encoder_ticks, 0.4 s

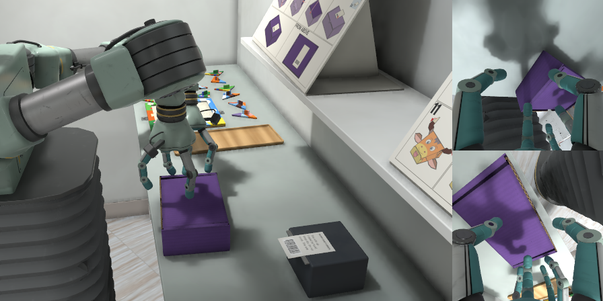R joints 116 13 -112 114 -94 78 131, 392 -10 863, 0 0 -100, -49 87 0, 93, tips 0 -55 147, 47 27 147, -47 27 147. L joints 81 46 -81 117 -112 88 14, 435 117 827, -1 -39 -92, 87 -45 19, 80, tips 0 48 147, 41 -24 147, -42 -24 146. Torso joints 233. Base. Camera 350 -920 1386, 15 88 -44, 99 -16 1
3363,2193,770,3345,976,2936,3543,93,0,-55,147,47,27,147,-47,27,147,2972,2573,1132,3381,778,3047,2211,80,0,48,147,41,-24,147,-42,-24,146,233,0,0,2048

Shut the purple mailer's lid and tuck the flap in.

3372,2198,775,3344,985,2944,3532,69,0,-43,147,37,21,147,-37,21,147,2986,2575,1124,3395,758,3064,2232,55,0,34,147,31,-18,147,-31,-18,147,233,0,0,2048
